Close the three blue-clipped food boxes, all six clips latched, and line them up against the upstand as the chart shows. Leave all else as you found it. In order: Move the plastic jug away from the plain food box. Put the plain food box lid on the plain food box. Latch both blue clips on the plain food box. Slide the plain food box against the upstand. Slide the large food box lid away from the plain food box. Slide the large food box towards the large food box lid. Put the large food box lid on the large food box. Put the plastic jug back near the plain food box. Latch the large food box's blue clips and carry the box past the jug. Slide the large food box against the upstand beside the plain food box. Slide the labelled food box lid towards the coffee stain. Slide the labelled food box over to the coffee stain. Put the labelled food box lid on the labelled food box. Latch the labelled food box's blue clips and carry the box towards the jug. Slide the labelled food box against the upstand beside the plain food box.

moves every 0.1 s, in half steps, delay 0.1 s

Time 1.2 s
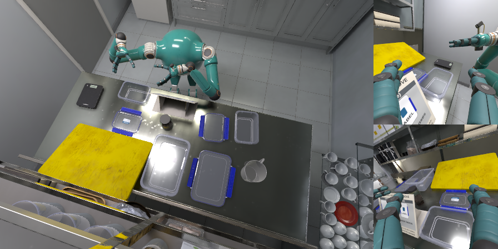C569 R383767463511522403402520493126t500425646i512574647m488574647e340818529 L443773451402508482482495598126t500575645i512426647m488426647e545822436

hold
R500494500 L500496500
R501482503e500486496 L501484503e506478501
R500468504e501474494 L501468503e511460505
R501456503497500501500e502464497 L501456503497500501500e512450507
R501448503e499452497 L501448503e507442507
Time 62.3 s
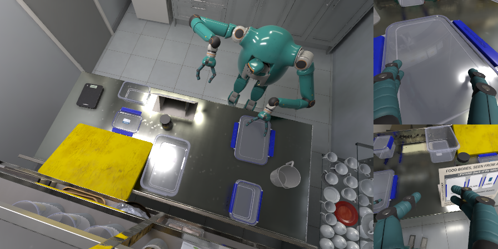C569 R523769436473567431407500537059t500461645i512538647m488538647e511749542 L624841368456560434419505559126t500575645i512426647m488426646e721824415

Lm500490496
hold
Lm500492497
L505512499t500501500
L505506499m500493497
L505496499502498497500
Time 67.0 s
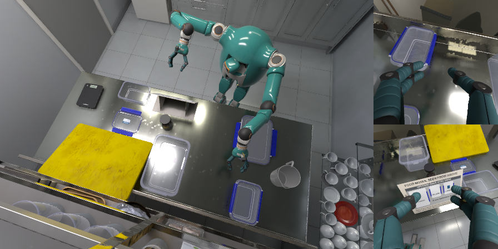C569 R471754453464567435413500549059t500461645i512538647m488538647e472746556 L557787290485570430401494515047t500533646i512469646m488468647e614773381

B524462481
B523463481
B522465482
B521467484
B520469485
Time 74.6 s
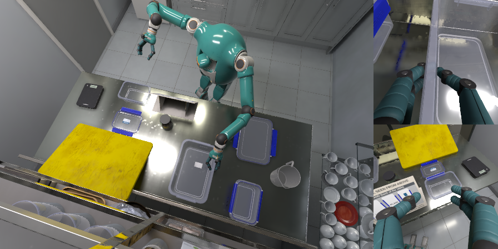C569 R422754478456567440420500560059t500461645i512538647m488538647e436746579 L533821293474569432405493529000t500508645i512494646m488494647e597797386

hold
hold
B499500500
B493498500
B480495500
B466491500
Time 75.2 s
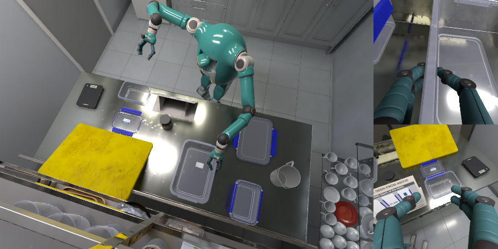C569 R424754480456568441420500560059t500461645i512538647m488538647e438746583 L534821295474569432405493529000t500508645i512494646m488494647e600797390

B455488500
B448486500
B444485500
B444485500
B448486500
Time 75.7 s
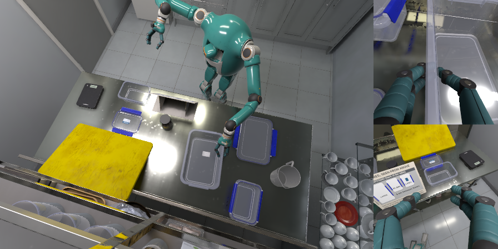C569 R440754506456567440420500560059t500461645i512538647m488538647e454746608 L551821322475569432404493528000t500508645i512493646m488494647e615797415

B456488500
L498500496502500501500 B466491500
B479495500
hold
hold
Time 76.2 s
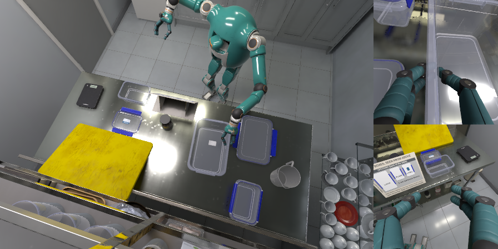C569 R449753521456567440420500560059t500461645i512538647m488538647e463746622 L560821336474569433404492528000t500508645i512493646m488494647e624797429

L496504495
hold
hold
hold
hold
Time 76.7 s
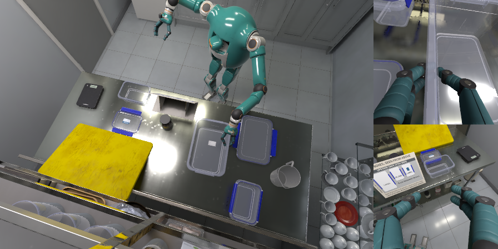C569 R449754520456567440420500560059t500461645i512538647m488538647e462746621 L559821335474570433404492528000t500508645i512493646m488494647e624797428

L500500500
L500500507500498500500
L503500518500496500500
L509500538500494500500
L518500555
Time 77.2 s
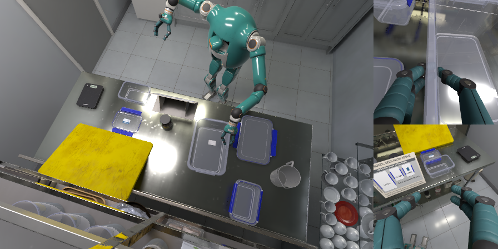C569 R449754520456567440420500560059t500461645i512538647m488538647e462746621 L560821340476569432404492526000t500508645i512493646m488494647e627799429

L520500566500498500500
L525500571500498500500
L525500574e555514522
L524500576e555510522
L524500576e549510523
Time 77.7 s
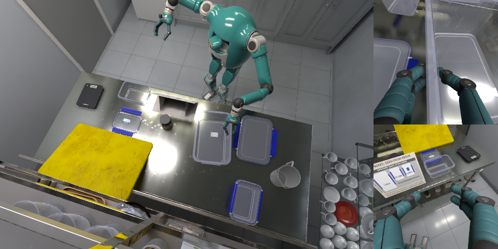C569 R449754520456567440420500560059t500461645i512538647m488538647e462746621 L567821359478569431403493524000t500508645i512493646m488495647e641804435

L524498576502500501500e544510524
L523498573502498501500e540508522
L522500567e536506522
L515500552
L511498532
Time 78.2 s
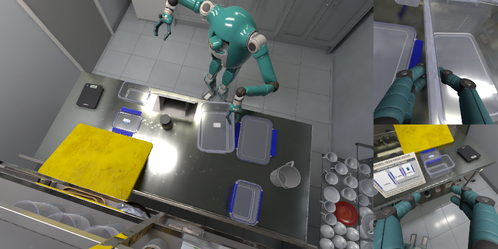C569 R449753520456567440420500560059t500461645i512538647m488538647e462746621 L573821378478569431403492523000t500508645i512493646m488495647e652806441

L504502516
hold
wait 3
Lt500488494i500509496m500509496
Lt500501500i500501500m500501500
Lt500501500i500499500m500499500
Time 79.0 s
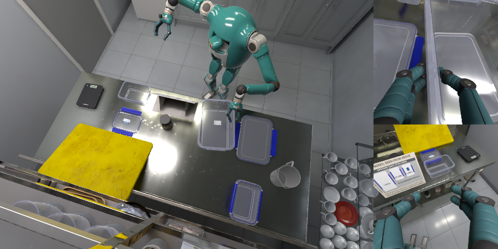C569 R449754520456567440420500560059t500461645i512538647m488538647e462746621 L573821380478570432403492523000t500509645i512492646m488494647e653807442

Lt500502500i500497500m500497500
Lt500503500i500496500m500496500
Lt500507500i500492500m500490500
Lt500515500i500484501m500483500
Lt500517500i500482501m500481500
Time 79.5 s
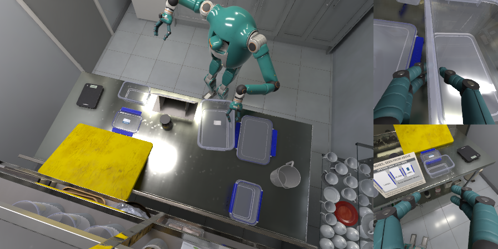C569 R449754520456567440420500560059t500461645i512538647m488538647e462746621 L573821380478570432403492523017t500518646i512483646m488484647e653807442

Li500487500
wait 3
Li500499500
hold
hold
L502494501t500503500i500498500m500497500
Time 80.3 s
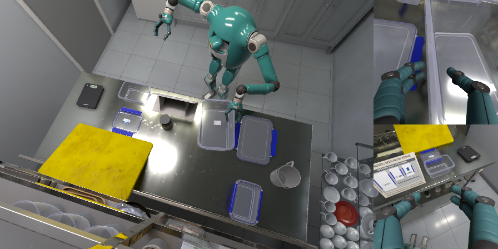C569 R449754520456567440420500560059t500461645i512538647m488538647e462746621 L573821380478570432403492523043t500531646i512470646m488471647e653807442

L503484499
L504464498i500498500
L505444496
R505502499500498500500 L507424497e497460475
R513504494500494500500t500496500i500504500m500504500 L508414498501504498500t500504500i500496500m500496500
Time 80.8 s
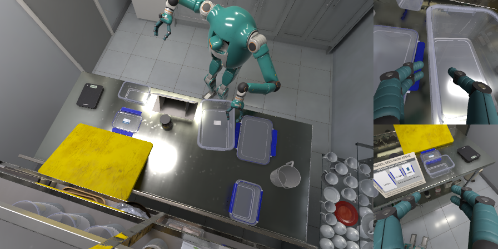C569 R449754519456567440419500559059t500461645i512538647m488538647e462746621 L574809379478569432403492524048t500533646i512468646m488468647e652801438

R533510488499486502500t500495500i500505500m500505500 L512424500504510498500t500511500i500489500m500489500
R555518479500476504500m500505500 L515442502504516498500
R580526469499464506500 L521464504507524497500
R598532462499454506500 L525486506510530495500
R606536457499452506500t500499500 L526496507510534495500
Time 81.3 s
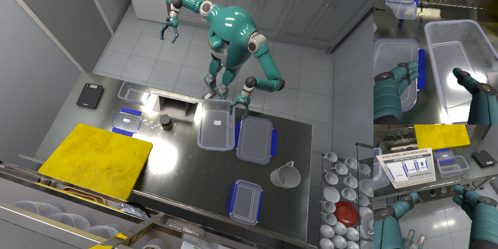C569 R467759512471565430407496535069t500457645i512543647m488543647e461749619 L579796381468574440409494541069t500544646i512458646m488458647e656793437

R607538455496450507500 L527498505508534495500
R609538456496450507500 L526500504508534495500
R609536456499450506500 L525500506510534495500
R607534455499450506500 L525498506510532495500
R607536455499450506500 L526500507510532495500
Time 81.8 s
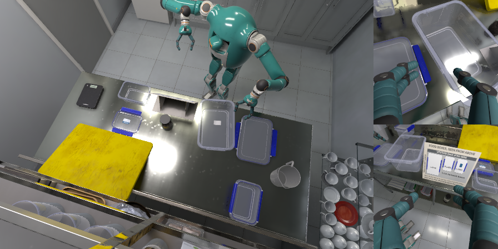C569 R498770500502562422401490489070t500456645i512543647m488543647e455759602 L586795383456580459426493567069t500544646i512458646m488457647e663792440

R607536455498450508500 L526500507510534495500
R607536455498450508500e497532402 L525500506510534495500
R608536453498450508500e505530400 L525500506510534495500
R608536453499450506500e513534393 L525498506508534495500
R607534455499452506500e523530397 L525496506508534495500
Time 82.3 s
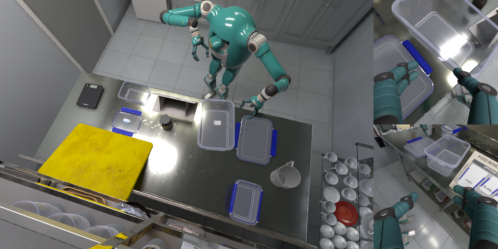C569 R528779487534562429418482445070t500456645i512543647m488543647e455769574 L592795385450585482452490587069t500544646i512458646m488457647e664789440

R608538453499452506500e531530395 L526502507510534495500e506468494
R608534453496450507500e539524397 L525498506510534495500e512454496
R610536455498450508500 L525502506510532495500e510452495
R608534453499452506500 L525500506509532494500e508452495
R605534454497452505500 L525498506509532494500e501450491
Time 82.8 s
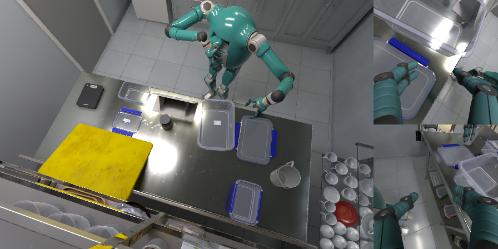C569 R559789475558565450454476415070t500456645i512543647m488543647e467774545 L599795388453588506481483597069t500544646i512458646m488457647e666778438

R596532458497456505500 L523500505509530496500e500452493
R579526466499464506500 L518498504507526497500e499458495
R557518476498474503500 L514498504505518496500e498466496
R533510485499486502500 L508500502504510498500e498480499
R513504494499494502500 Le500488500
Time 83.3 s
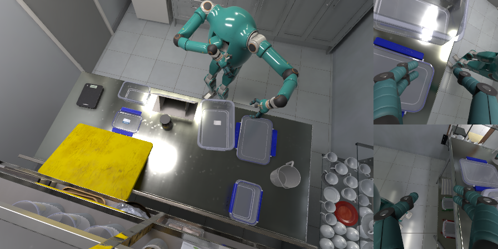C569 R579796467567567469482474405070t500456645i512543647m488543647e481776528 L604795389458589520500478598069t500544646i512458646m488457647e666768437

R503502499
hold
hold
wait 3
B500503499
B500507497
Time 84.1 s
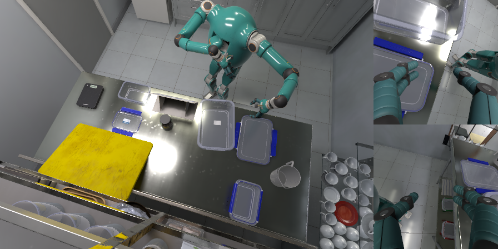C569 R579796467567567469483473405070t500456645i512543647m488543647e482776528 L604795389459589520501478598069t500544646i512458646m488457647e666767437

B499510495
B499512494
B499515493
B498519491
B498521490
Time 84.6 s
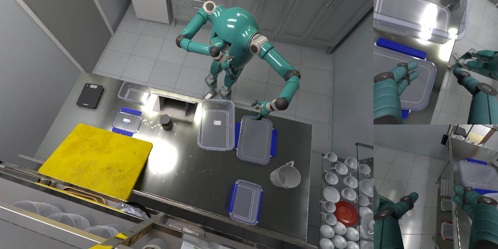C569 R582796462567567467481473406070t500456645i512543647m488543647e487776525 L605795384459589521503478597069t500544646i512458646m488457647e669767429

B498524489
B498526487
B497529486
B497531486
B497532485
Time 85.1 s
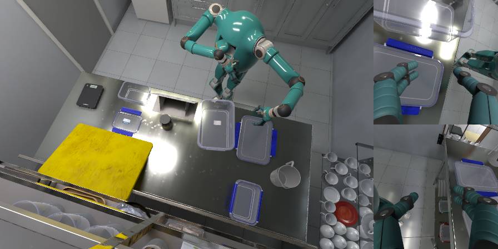C569 R589796452565567464476473407070t500456645i512543647m488543647e497776520 L608795373460589523507478597069t500544646i512458646m488457647e674767415

B497534484
B497535483
B497537482
B497538482
B497538482
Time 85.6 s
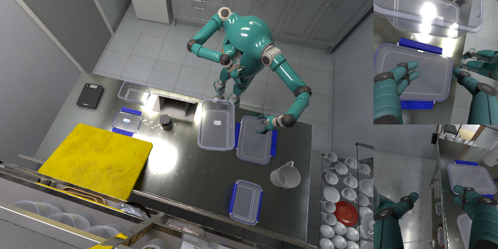C569 R597796439563567460470473408070t500456645i512543647m488543647e510776512 L611795358462589526514478597069t500544646i512458646m488457647e679767395

B497538482
B497539481
B497539481
B497538482
B497537483
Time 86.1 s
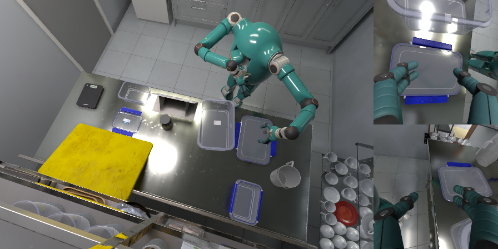C569 R605796423560567456464473411070t500456645i512543647m488543647e523776502 L613795342464589529521478595069t500544646i512458646m488457647e683767374

B497536483
B497535483
B497534484
B497532485
B497530486
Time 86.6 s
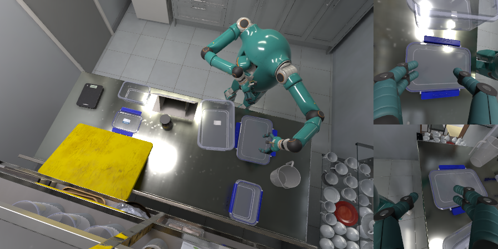C569 R611796408557567452458473413070t500456645i512543647m488543647e534776493 L613795327466589531527478594069t500544646i512458646m488457647e686767355

B498528487
B498526488
B498523489
B498520490
B498518491
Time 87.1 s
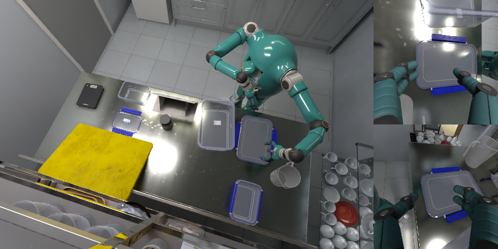C569 R615796397554567449454473415070t500456645i512543647m488543647e542776486 L613795315467589532531478592069t500544646i512458646m488457647e687767341

B499515493
B499511495
B499508496
B500506497
hold
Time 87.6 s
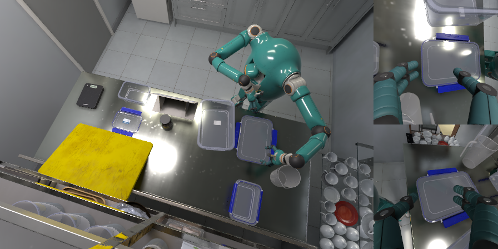C569 R616796392553567448452473416070t500456645i512543647m488543647e545776482 L613795311468589533533478592069t500544646i512458646m488457647e687767335

hold
hold
hold
hold
hold
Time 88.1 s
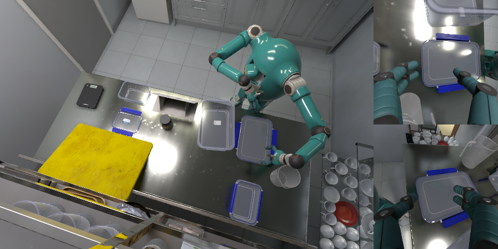C569 R616796392553567448452473416070t500456645i512543647m488543647e545776482 L613795310468589533533478592069t500544646i512458646m488457647e687767335

hold
hold
R508514502 L495516504
R518534502 L489536507
R525560501 L485566509
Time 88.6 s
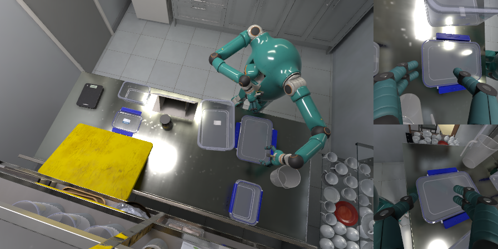C569 R618800392553567448452473416070t500456645i512543647m488543647e545778482 L612799311468589533533478592069t500544646i512458646m488457647e687769335

R527582502 L482588510500502500500
R521596501 L486598508
R513600501 L490600505
R507600500 L493602503499500502500
R505596499 L495596501
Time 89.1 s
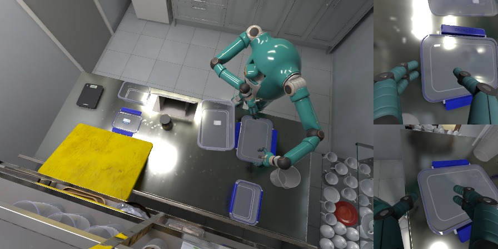C569 R623825392553567448452473416070t500456645i512543647m488543647e550794484 L608825313468589533534478591069t500544646i512458646m488457647e687783337

R504580500e514538511 L495578501
R502558501 L496556502
R500534500 L499534502
R500520500 L500520500
hold
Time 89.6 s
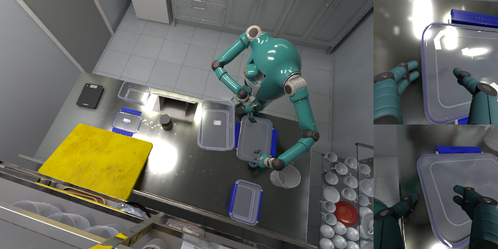C569 R623839392553567448452473417070t500456645i512543647m488543647e553801486 L607838312467589532534479592068t500544646i512458646m488459646e686790338

hold
R500502500500500500500 Lm500497501
L503510502m500496501
hold
R499500497 L503506502m500495501
R499498495t500498501 L502502504
R499494490 L504496505m500494501
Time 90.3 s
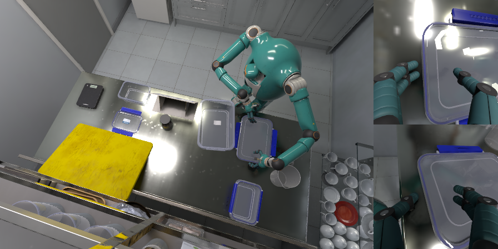C569 R624840392553567448452473416069t500456645i512543647m488543647e553801486 L607838313467589532534480592069t500544646i512458646m488459646e687789338

R498492487 L505492508
R498494485 L504490512
R497496482t500501500 L504492516m500501500
R495498481 L506496520m500503500
R494500480 L506498520
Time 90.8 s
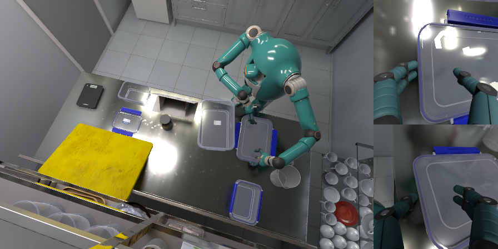C569 R623838388553567448452473416071t500455646i512543647m488543647e554800483 L608836316468589533534478592071t500544646i512458646m488454647e690789339

R495500485 L504500516
R497500489 L503504511m500505499
Rt500503499 L500502507m500509499
R499500497t500504499 L501500505503500499500m500511500
R502488497 L505486503m500513500
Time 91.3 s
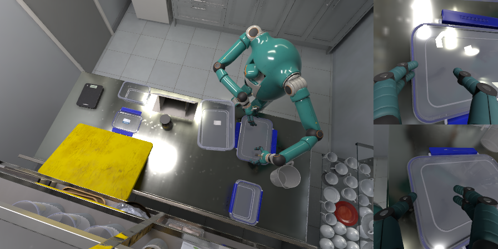C569 R622838385554567449452474416073t500453645i512543647m488543647e555799481 L609836318468589532534479592073t500544646i512458646m488449646e692788339

R507468497t500506500 L511468502m500514500
R519438495t500507500 L522440499m500515500
R529414494t500508500 L532416498m500515499
R525396494t500509500e493442470 L526398500m500516499
R513388494t500510500e490434475 L515390502503500499500m500516499
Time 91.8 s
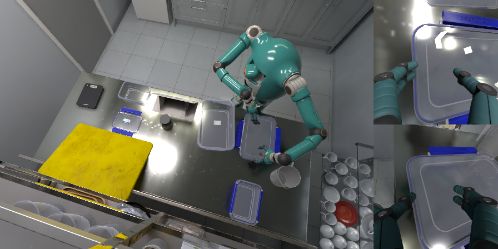C569 R627823385553567449452474416074t500452645i512543647m488543647e553790476 L614821318467589532534479592072t500544646i512458646m488452646e696779339

R499388497t500511500e490436482 L502390504m500517499
R486396501t500512500e486442492 L489398507m500518499
R455424508498500499500t500512500 L463426515501498498500m500518499e469446486
R425454515498498499500t500513500 L437456523m500519499e457450486
R405478522498496499500t500513500e465500554 L417478529503496499500e448464485
